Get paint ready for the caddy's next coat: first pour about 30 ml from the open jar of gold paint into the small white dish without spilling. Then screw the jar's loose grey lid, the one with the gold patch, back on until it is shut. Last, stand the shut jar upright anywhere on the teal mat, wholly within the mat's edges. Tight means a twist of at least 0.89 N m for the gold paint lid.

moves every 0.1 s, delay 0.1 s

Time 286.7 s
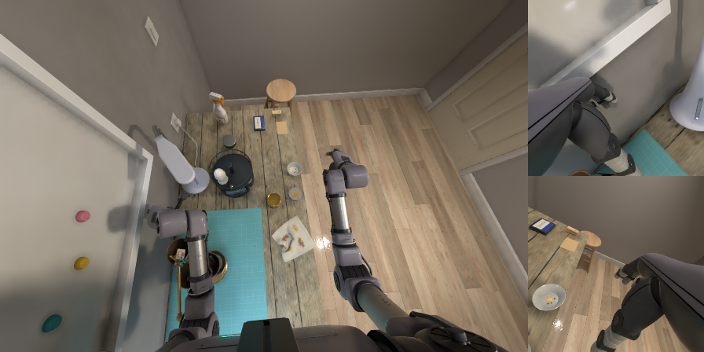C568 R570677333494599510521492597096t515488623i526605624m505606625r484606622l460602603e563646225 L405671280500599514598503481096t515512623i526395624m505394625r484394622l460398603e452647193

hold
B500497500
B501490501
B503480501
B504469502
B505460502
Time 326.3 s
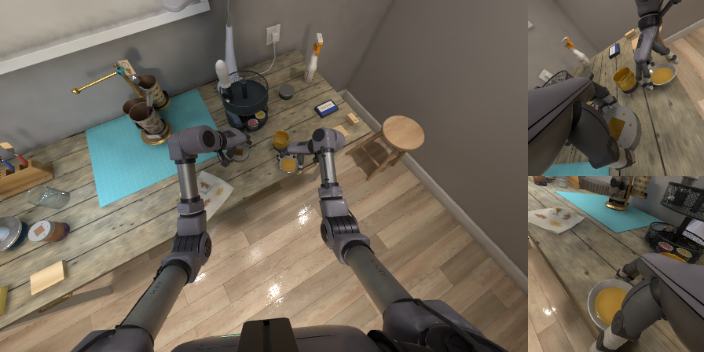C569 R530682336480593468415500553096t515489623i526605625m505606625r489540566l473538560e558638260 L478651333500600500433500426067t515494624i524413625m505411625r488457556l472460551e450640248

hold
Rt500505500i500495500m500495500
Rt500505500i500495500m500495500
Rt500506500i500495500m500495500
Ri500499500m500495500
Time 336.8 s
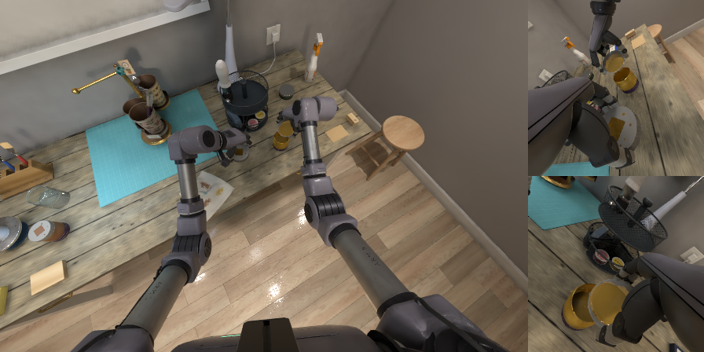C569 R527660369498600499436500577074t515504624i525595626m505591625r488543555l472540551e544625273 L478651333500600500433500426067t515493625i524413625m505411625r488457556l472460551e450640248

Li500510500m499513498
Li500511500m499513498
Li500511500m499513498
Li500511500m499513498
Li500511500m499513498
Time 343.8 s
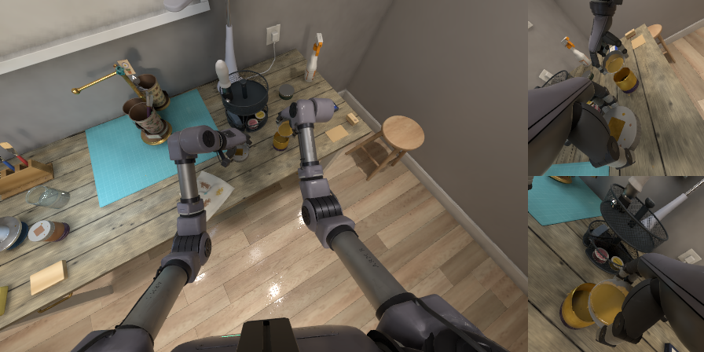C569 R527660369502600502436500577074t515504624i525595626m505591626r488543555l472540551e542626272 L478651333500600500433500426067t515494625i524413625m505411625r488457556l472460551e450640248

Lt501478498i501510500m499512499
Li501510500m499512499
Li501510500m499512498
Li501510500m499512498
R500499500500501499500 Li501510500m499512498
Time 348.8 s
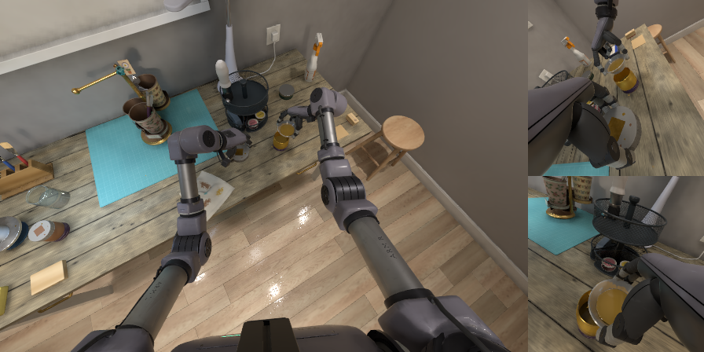C569 R527662369472593476436500576074t515504624i525595626m505591626r488543555l472540551e554615283 L478651333500600500433500426067t515494624i524413625m505411625r488457556l472460551e450640248

Ri501492501m499491499 Li501508500m498511499
Ri501492501m499491499 Li501508500m498511499
Ri501492501m499491499 Li501508500m498511499
R501500494500499500500i501492501m499491499 Li501508500m498511499
R501499487500497500500i501492501m499491499 Li501508500m498511499
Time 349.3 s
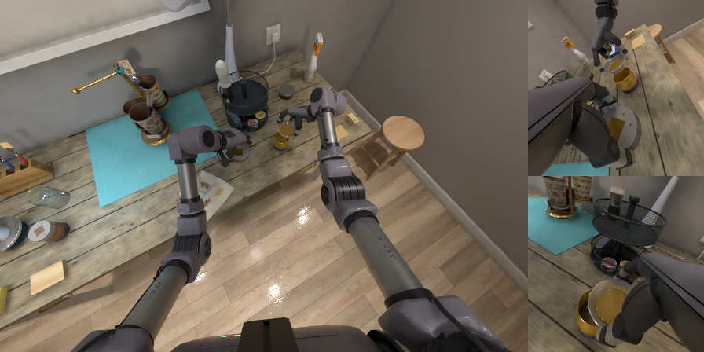C569 R527662368472593476435500576074t515504624i525595626m505591626r488543555l472540551e555616282 L478651334500600500433500426067t515494624i524413625m505411625r488457556l472460551e450640248

R502499479500495500500i501492501m499491499 Li501508500m498511499
R502499474500494500500i501492501m499491499 Li501508500m498511499
R503499468500493500500i501492501m499491499 Li501508500m498511499
R503499464499492500500i501492501m499491499 Li501508500m498511499
R503498462499491501500i501492501m499491499 Li501508500m498511499
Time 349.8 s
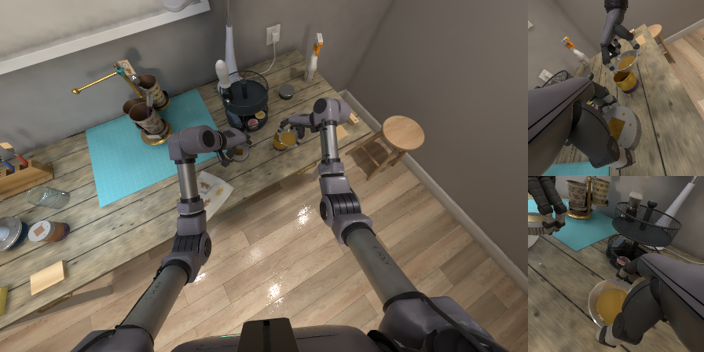C569 R529661353475593474427500569074t515504624i525595626m505591626r488543555l472540551e556628272 L478651333500600500433500426067t515494624i524413625m505411625r488457556l472460551e449640248

R503499462499491501500i501492501m499491499 Lt500481499i501508500m498511499
R503505465499491500500i501492501m499491499 Li501508500m498511499
R503514468499491500500i501492501m499491499 Li501508500m498511499
R502522479499493500500i501492501m499491499 Lt501481499i501508500m498511499
R501529490499496500500i501492501m499491499 Li501508500m498511499
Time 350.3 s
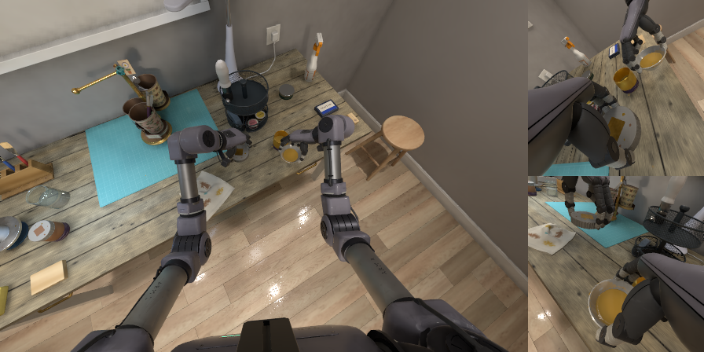C569 R530667336479593470418500557074t515504624i525595626m505591626r488543555l472540551e558638261 L478651333500600500433500426067t515494624i524413625m505411625r488457556l472460551e449640248

R500528499500498501500i501492501m499491499 Lt502481499i501508500m498511499
R500526500500498500500i501492501m499491499 Li501508500m498511499
R500522500i501492501m499491499 Li501508500m498511499
R499518501500499500500i501492501m499491499 Li501508500m498511499
R500514501i501492501m499491499 Li501509500m498511499
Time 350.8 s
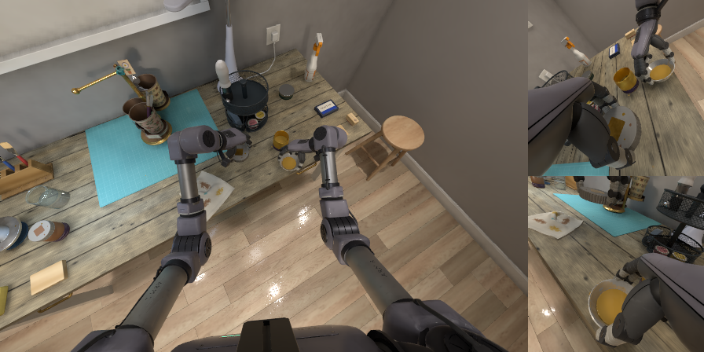C569 R530680336480593469416500554074t515504624i525595626m505591626r488543555l472540551e558638260 L478651333500600500433500426067t515494624i524413625m505411625r488457556l472460551e450640248

R501510500i501492501m499491499 Li501509500m498511499
R501506500i501492501m499491499 Li501508500m498511499
R500502500i501492501m499491499 Li501508500m498511499
Ri501492501m499491499 Li501508500m498511499
Ri501492501m499491499 Li501508500m498511499
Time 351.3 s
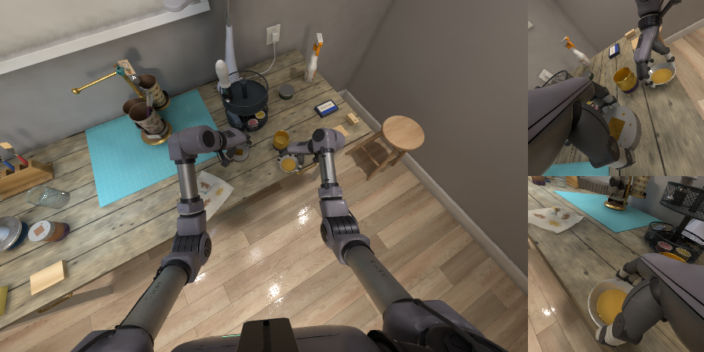C569 R530682336480593469416500554074t515504624i525595626m505590626r488543555l472540551e558638260 L478651334500600500433500426067t515494624i524413625m505411625r488457556l472460551e450640248

Ri501492501m499491499 Li501508500m498511499
Ri501492501m499491499 Li501508500m498511499
Ri501492501m499491499 Li501508500m498511499
Ri501492501m499491499 Li501508500m498511499
Ri501492501m499491499 Li501508500m498511499
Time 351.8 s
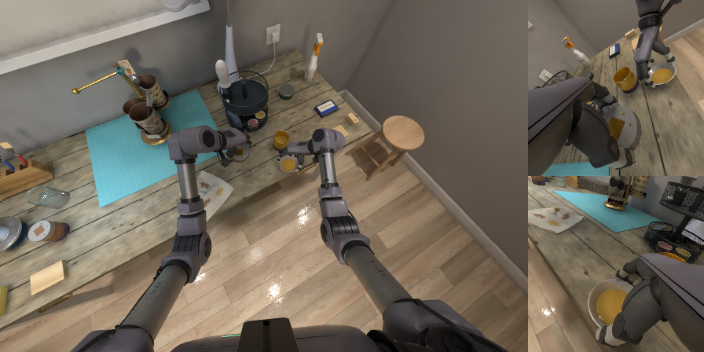C569 R530682336480593469416500554074t515504624i525595626m505590625r488543555l472540551e558638260 L478651333500600500433500426067t515494624i524413625m505411625r488457556l472460551e450640248

Rt501513501i501494501m499493500 Li501508500m498511499
Rt500504500i500498500m500498500 Li501508500m498511499
Rt500499500i500501500m500501500 Li501508500m498511499
Li501508500m498511499
Ri500501500m500501500 Li501508500m498511498
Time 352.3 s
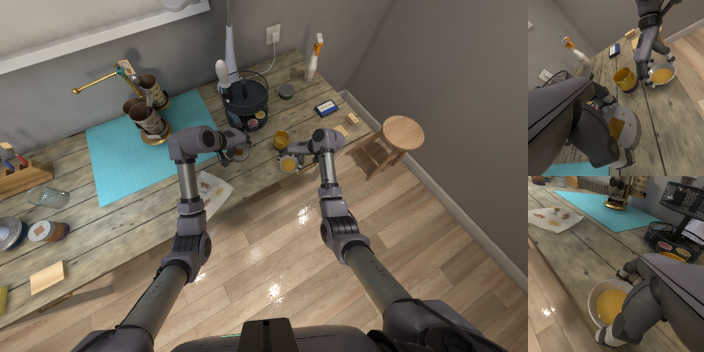C569 R530682336480593469416500554078t515502624i525597625m505592626r488543555l472540551e558638260 L478651333500600500433500426067t515494624i524413625m505411625r488457556l472460551e449640248

Rt500499500i500501500m500501500 Li501508500m498511498
Rt500498500i500503500m500503500 Li501508500m498511499
Rt500492500i500503501m500507500r500499503l500499502 Li501508500m498511499
Rt500489500i501507499m500509500r500499505l501498505 Li501508500m498511499
Rt500489499m500511500r500499506l501498506 Li501508500m498511499
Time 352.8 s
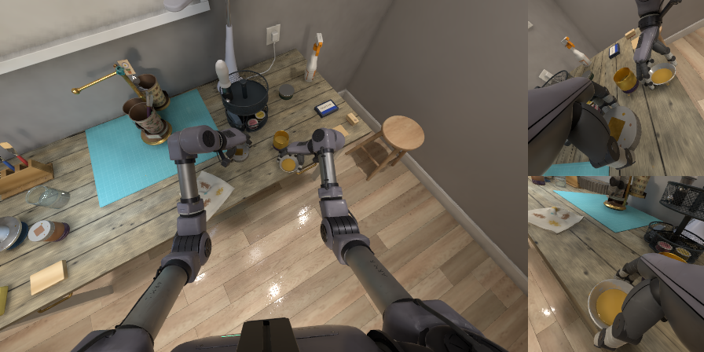C569 R530682336480593469416500554092t515494624i526602626m505599626r488542558l473539553e558638260 L478651334500600500433500426067t515494624i524413625m505411625r488457556l472460551e449640248

Rr500499505l500499505 Li501508500m498511499
Rr500499505l500500504 Li501508500m498511499
R500498500500499500500r500499504l500500502 Li501508500m498511499
R500487500r500499503 Li501508500m498511499
R500473500l500500501 Li501508500m498511499
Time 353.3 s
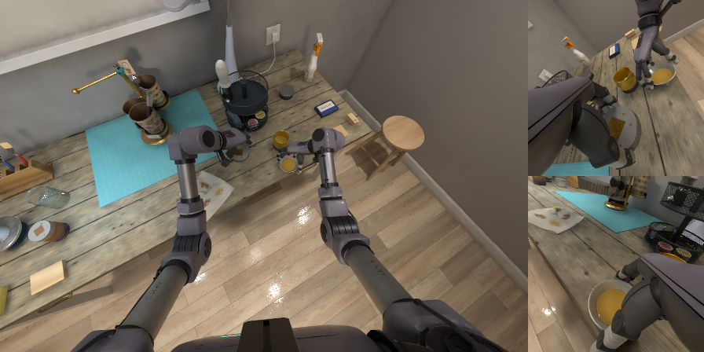C569 R530680336480593469416500554096t515488623i526603625m505606626r489540565l473538559e558638260 L478651333500600500433500426067t515494624i524413625m505411625r488457556l472460551e450640248

R500460502499501501500 Li501508500m498511499
R500456506498503503500 Li501508500m498511499
R500467515496508507500 Li501508500m498511499
R501484522493512510500 Li501508500m498511499
R502495525492514511500 Li501508500m498511499
